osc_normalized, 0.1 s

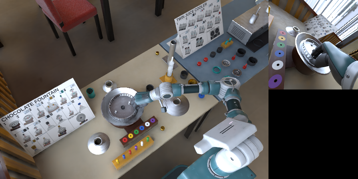R 545 -2 100, 19 26 -95, 48 82 32, 0, tips 15 40 124, 20 56 126, 4 53 125, -13 53 122, -27 51 109. Base. Camera 94 300 1222, 43 -28 -86, -58 -81 -3

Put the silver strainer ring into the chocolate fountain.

[0.001, 0.003, -0.017, -0.005, -0.003, -0.001, 1.00, 0.000, 0.000, 0.000, 0.000, 0.000, 0.000, 0.000, 0.000, 0.000, 0.000, 0.000, 0.000, 0.000, 0.000, 0.000, 0.000, 0.000, 0.000]
